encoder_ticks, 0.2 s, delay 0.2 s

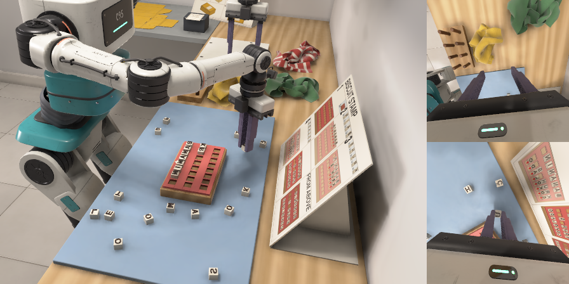R joints 86 20 -88 72 -94 89 2, 547 -104 55, 0 0 -100, 76 -65 0, 17. L joints 125 40 -117 93 -64 87 135, 481 227 204, 0 0 -100, 100 -2 0, 77. Torso joints 293. Base. Camera 602 -1035 664, -13 83 -55, 98 19 5
3029,2277,1045,2871,983,3065,2075,17,3469,2507,722,3105,1315,3034,3581,77,293,0,0,2048

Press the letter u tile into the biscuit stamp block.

3064,2366,1066,3016,1014,3109,1997,0,3469,2507,722,3105,1315,3034,3581,77,293,0,0,2048
